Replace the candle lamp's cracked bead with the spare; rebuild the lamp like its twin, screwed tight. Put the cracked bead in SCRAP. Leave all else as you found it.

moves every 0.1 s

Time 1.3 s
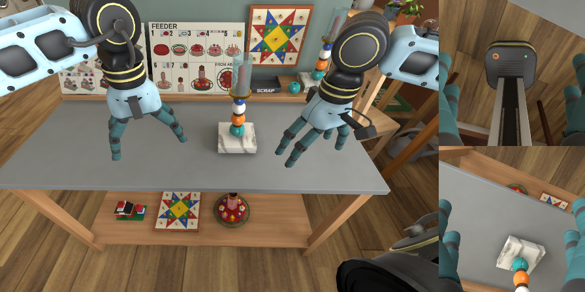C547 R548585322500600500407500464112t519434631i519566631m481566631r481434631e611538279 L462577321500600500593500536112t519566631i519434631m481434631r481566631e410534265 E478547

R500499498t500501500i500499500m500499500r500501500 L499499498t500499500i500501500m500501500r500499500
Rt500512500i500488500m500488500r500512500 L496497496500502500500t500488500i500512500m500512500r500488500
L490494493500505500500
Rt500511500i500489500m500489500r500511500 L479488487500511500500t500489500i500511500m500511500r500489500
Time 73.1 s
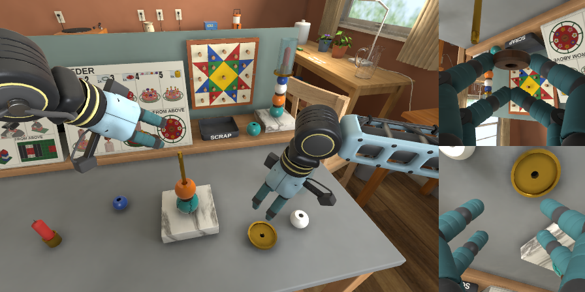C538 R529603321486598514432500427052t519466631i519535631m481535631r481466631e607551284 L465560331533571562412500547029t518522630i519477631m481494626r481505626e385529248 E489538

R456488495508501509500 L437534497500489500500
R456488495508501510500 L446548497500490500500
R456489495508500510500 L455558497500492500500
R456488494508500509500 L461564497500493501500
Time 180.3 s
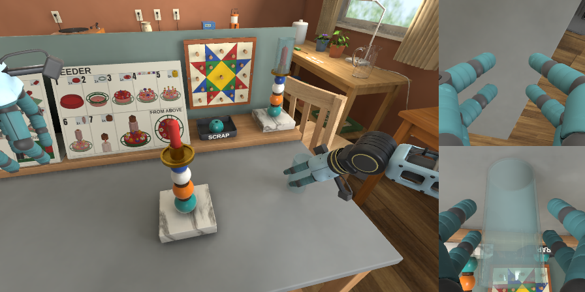C538 R559613354473580554411500455064t519461631i519540631m481540631r481460631e620560262 L426552306499600500548500412031t518524631i519477631m481477631r481523631e388523245 E489538

R499499501500498500500t500512500i500488500m500488500
R500499500500498500500t500501500i500498500m500498500r500501500
Rt500503499i500495499m500495499r500505499
Rt500507499i500489498m500490498r500510498
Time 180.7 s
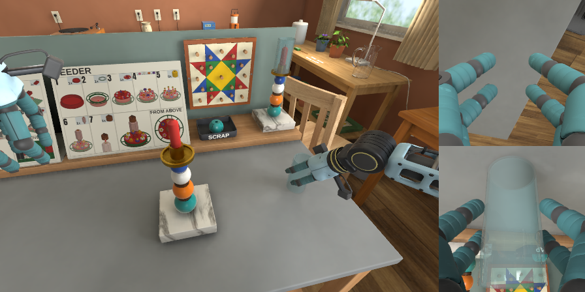C538 R559613354472580553412500453051t519466631i519534631m481533631r481467631e619560263 L426552307499600500548500412031t518524631i519477631m481477631r481523631e388523245 E489538

Rt500510498i500485497m500485497r500515497
hold
R500498499m500488498r500511498
R500493499r500511498
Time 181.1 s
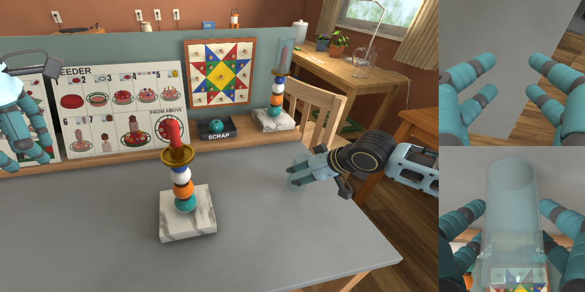C538 R559613354472580553412500453047t519469630i519532631m481531631r481470631e619560263 L426552307499600500548500412031t518524631i519477631m481477631r481523631e388523245 E489538

R499484498
R495468497500499500500
R489454495
R480444493500498500500
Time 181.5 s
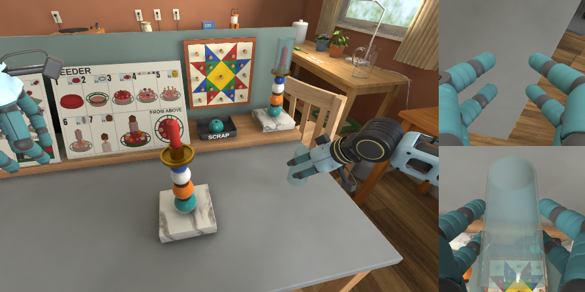C538 R558603353472580553412500453047t519469630i519532631m481531631r481470631e619559263 L426552306499600500548500412031t518524631i519477631m481477631r481523631e388523245 E489538

R472439491501497500500
R465438488501495500500
R460438486500495500500e488485524
R456439485500495500500e485481528
